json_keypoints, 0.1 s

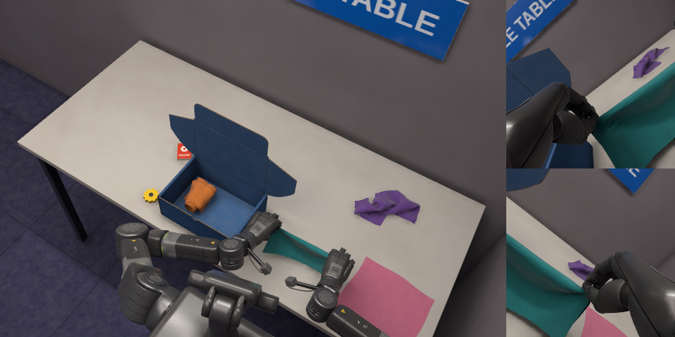R 483 -96 915, 55 5 -83, 83 8 55, 0, tips 16 52 119, 21 57 125, 4 55 124, -12 52 122, -28 54 109. L 481 114 913, 55 -7 -83, -83 11 -55, 0, tips 15 -52 119, 21 -56 125, 4 -53 124, -12 -51 122, -27 -52 109. Base. Camera -252 -183 2297, 52 28 -81, 52 -86 4
{"right": {"points": [416.7, -102.7, 1014.6, 474.4, -97.2, 909.1, 491.0, -95.5, 920.2], "thumb": [16.2, 52.0, 119.4], "index": [21.3, 57.1, 125.5], "middle": [3.8, 55.5, 123.8], "ring": [-12.4, 52.4, 121.8], "little": [-27.9, 54.2, 109.3]}, "left": {"points": [415.4, 121.6, 1013.4, 472.9, 114.6, 907.8, 489.4, 112.5, 918.9], "thumb": [15.5, -51.9, 119.4], "index": [21.2, -56.1, 125.4], "middle": [4.1, -53.3, 123.8], "ring": [-12.4, -50.7, 121.9], "little": [-27.1, -52.3, 109.4]}, "base": [0.0, 0.0, 0.000]}

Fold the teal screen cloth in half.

{"right": {"points": [416.5, -106.2, 1036.9, 461.1, -100.3, 925.2, 479.1, -97.9, 934.4], "thumb": [19.0, 67.5, 110.6], "index": [19.8, 39.9, 118.3], "middle": [4.0, 50.7, 121.7], "ring": [-12.4, 52.9, 121.8], "little": [-27.8, 54.2, 109.4]}, "left": {"points": [414.3, 119.1, 1036.1, 459.6, 112.5, 924.8, 477.2, 109.6, 933.9], "thumb": [18.8, -67.1, 111.1], "index": [19.7, -38.7, 117.7], "middle": [4.6, -47.7, 120.9], "ring": [-12.5, -51.5, 121.9], "little": [-27.0, -52.3, 109.4]}, "base": [0.0, 0.1, 0.000]}
